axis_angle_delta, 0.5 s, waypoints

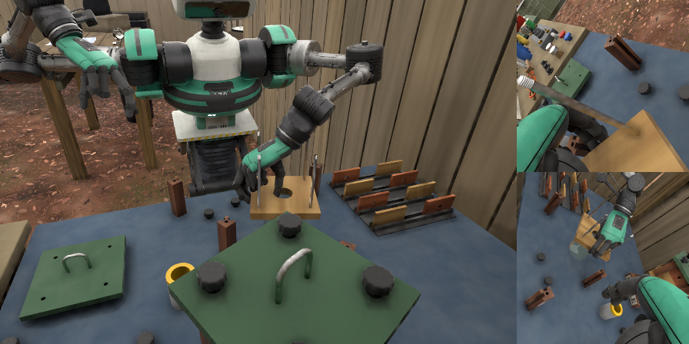R 361 -282 293, 11 -8 -99, 55 84 -1, 96, tips 16 -12 123, 24 106 124, 6 106 126, -10 40 66, -21 39 60. L 527 3 120, 15 -2 -99, 27 96 2, 43, tips 14 -15 124, 24 -73 125, 7 -73 125, -11 -43 56, -22 -42 51. Base. Camera 1057 -170 513, -82 26 -51, 30 95 0

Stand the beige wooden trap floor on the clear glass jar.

right position: 0.0 0.0 0.0; thumb: 0.0 0.1 0.0; index: 0.0 0.1 0.1; ring: 0.0 0.0 0.0; little: 0.0 0.0 0.0
left position: 0.0 -0.1 -0.4; rotation: 0.96 -0.23 -0.13 0.5; gripper: 2.8; thumb: 0.3 -3.6 -1.0; index: -0.2 1.6 -0.4; middle: -0.1 1.7 -0.5; ring: 0.0 0.0 0.0; little: 0.0 0.0 0.0
base: 0.0 0.0 0.0
